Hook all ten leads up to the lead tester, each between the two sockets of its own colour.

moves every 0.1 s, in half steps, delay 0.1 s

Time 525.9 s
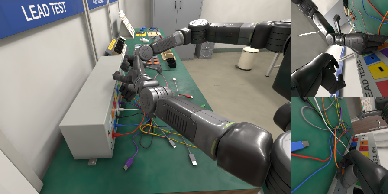C534 R474601395448585509503512401000t519542605i520550607m507545563r490543556l478541551e563539449 L472556378409498542459522412010t518471606i517435608m506457574r490459566l478461560e550547273

R492492494516498506500
R492492494510500505500
hold
hold
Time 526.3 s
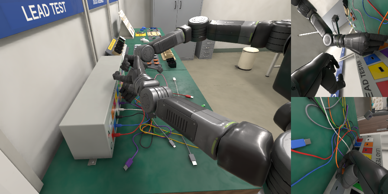C534 R474601396445582518504523403000t519542605i520550606m507545563r490543556l478541551e562536447 L472556378409498542459522412010t518471606i517435608m506457574r490459566l478461560e550546273

R491492497
hold
hold
R492490494504500501500
R492490494506500500500
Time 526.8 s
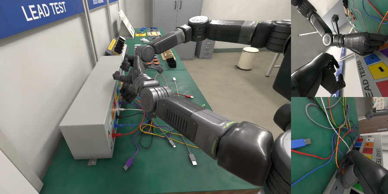C534 R474601396445581518504524403000t519542605i520550606m507545563r490543556l478541551e562536447 L472556378409498542459522412010t518471606i517435608m506457574r490459566l478461560e550546273

R491488492501500502500
R491488492492500502500
R489486493486500502500
R488488495485500500500
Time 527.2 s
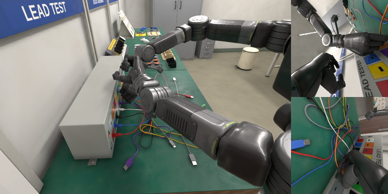C534 R474601395445582519504524403000t519541606i519551607m507545563r490543556l478541551e561535447 L472556378409498542459522412010t518471606i517435608m506457574r490459566l478461560e550546273

R489490497490500501500
hold
hold
R495492497498500501500
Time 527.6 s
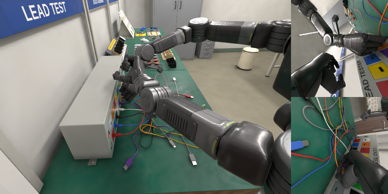C534 R475600395446583513504518402000t519541606i519551607m507545563r490543556l478541551e562537448 L472556378409498542459522412010t518471606i517435608m506457574r490459566l478461560e550546273

R501496498495500497500
R505502503488502493500
R506508506481504491500i507473475
R505506509478504490500
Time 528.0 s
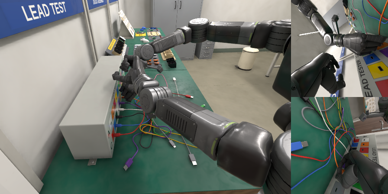C534 R475600395447585510504514401000t519541606i519551607m507545563r490543556l478541551e563538449 L472556378409498541459522411010t518471606i517435608m506457574r490459566l478461560e550546273

R506502505480502489500t504525479i507475478m500501499r500501499l500501499e502516499
R504496501488500493500t503522483i506478482m500501498r500501498l500501498
Rt502519486i504481485m500501497
R501496498498500501500t502515490i504484489r499501498
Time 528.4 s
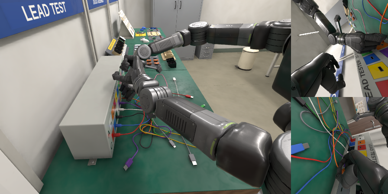C534 R475602396453588500502501400000t519541606i519551608m507545562r490543555l478542550e564541449 L472556378409498542459522412010t518471606i517435608m506457574r490459566l478461560e550547273

R501498498m500500501r499500500
Rl500500501
Rr500500501
hold
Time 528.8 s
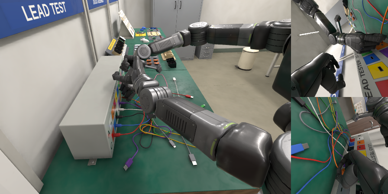C534 R475602396453588499502500400000t518540607i519551609m507546562r489543555l477542550e564542449 L472556378409498542459523412010t518471606i517435608m506457574r490459566l478461560e550547273

hold
R511498501500502500500t501513492i503487491
R520498502500506500500t500510494i502490493
R519498507499512498500t500508495i502491494
R511498509499518498500t500507496i502493495
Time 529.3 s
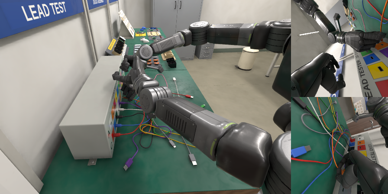C534 R477602396453588500499500400000t519539608i519551609m507546562r490544555l477542550e565542451 L472556378409498542459523412010t518471606i517435608m506457574r490459566l478461560e550547273

R507500510501520498500t499506497i501494496m500499501r500500501l501499501
R507500510501520498500t499505497m500499502r500499501
R508500512499520498500i497495496m500499503r500499502l501499502
R506498513499520498500t499504497i500495497m500499503r500499502l501499502
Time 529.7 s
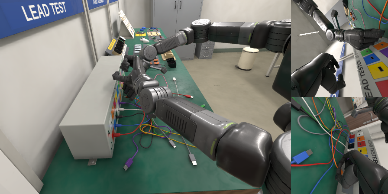C534 R479602399455589506486500401000t519539608i519552609m507545563r490543556l478542551e568539453 L472556378409498542459523412010t518471606i517435608m506457574r490459566l478461560e550547273

R508500512499520498500m500499503r500499503l501499502
R508500512499520498500l501499502
R508500512499522498500m500500502e504480505
R506500513499522498500r500500501
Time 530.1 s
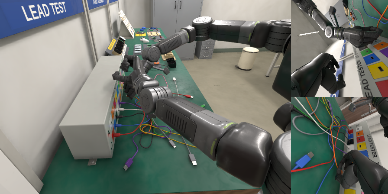C534 R480603402458590512472499404000t518539607i519552609m507544567r490542559l479540554e570537455 L472556378409498542459522412010t518471606i517435608m506457574r490459566l478461560e550547273

R506498513499520498500l500500501
R508500512499520498500
R507500510499520498500
R507500510501520498500
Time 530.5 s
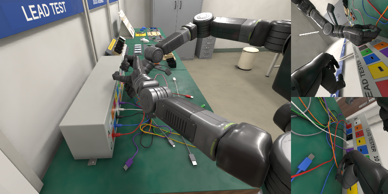C534 R481604405462591517458499409000t518539607i519552609m507544568r490542560l478540555e571533457 L472556378409498542459522412010t518471606i517435608m506457574r490459566l478461560e550547273

R507504508501516498500
R506508506499512498500
R502514501
R501514498
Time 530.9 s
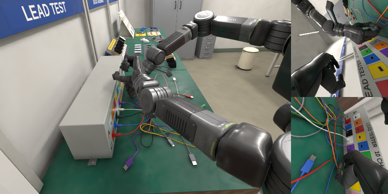C534 R482605407465591521449500414000t518539607i519552609m507544568r490542560l478540555e571532457 L472556378409498542459523412010t518471606i517435608m506457574r490459566l478461560e550547273

R498512492
R497508490
R497504489
R497504489
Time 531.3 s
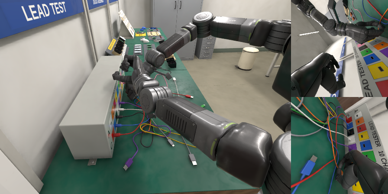C534 R481607406465591521449500414000t518538607i519551608m507544568r490542560l478540555e570533456 L472556378409498542459522412010t518471606i517435608m506457574r490459566l478461560e550547273

R499506490
hold
R503504495
hold
